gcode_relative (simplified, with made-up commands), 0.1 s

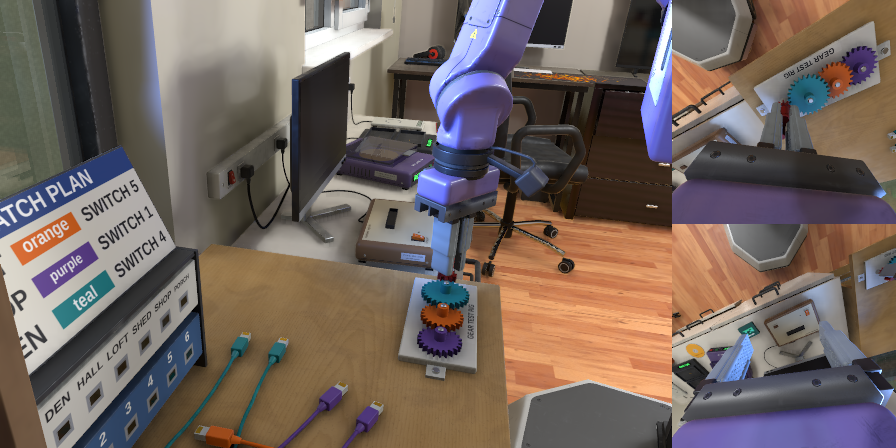R 356 48 977, 0 0 -100, 0 100 0, 94. L 333 341 756, 0 0 -100, 45 89 0, 12. Camera 208 957 1080, 38 -83 -41, -90 -43 3

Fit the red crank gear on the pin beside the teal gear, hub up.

T2 G91 G1 X-0.3 Y-0.3 Z-1.8 A0.0 B0.0 C0.0 S0.0
